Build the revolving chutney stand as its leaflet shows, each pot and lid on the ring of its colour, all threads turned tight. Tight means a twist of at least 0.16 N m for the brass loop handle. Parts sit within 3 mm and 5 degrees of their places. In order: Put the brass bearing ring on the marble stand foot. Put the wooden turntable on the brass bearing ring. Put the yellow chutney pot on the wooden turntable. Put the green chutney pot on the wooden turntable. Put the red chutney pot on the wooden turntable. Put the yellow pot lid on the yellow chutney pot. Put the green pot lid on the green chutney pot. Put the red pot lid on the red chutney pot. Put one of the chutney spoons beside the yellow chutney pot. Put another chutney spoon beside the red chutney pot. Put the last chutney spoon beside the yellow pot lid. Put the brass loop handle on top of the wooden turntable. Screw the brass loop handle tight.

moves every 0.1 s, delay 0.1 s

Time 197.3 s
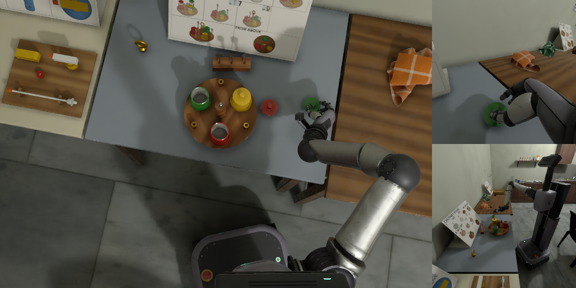C579 R572843348475569568594500535015t513520605i513559605m505536562r492534556e598756284

R498510503t500505500i500496500
R498508502t500506500i500495500
R499505501i500495500
Rt500505500i501495500
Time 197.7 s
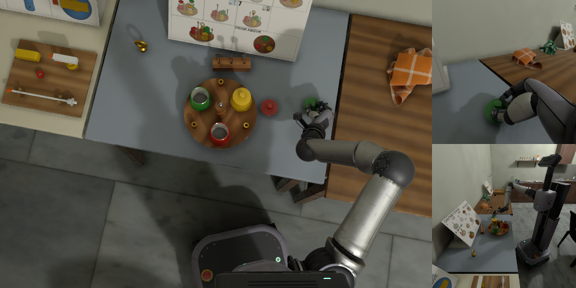C579 R572846350475569568594500535009t513524605i513556605m505536562r492534556e596758286

Rt500505500i501495500
R499500499t500505500i501495500
Rt500501499i500499499
R499500500t500506498i500494498m500500499r500500499
R499500500t500511496i501488496m500500497r500500497
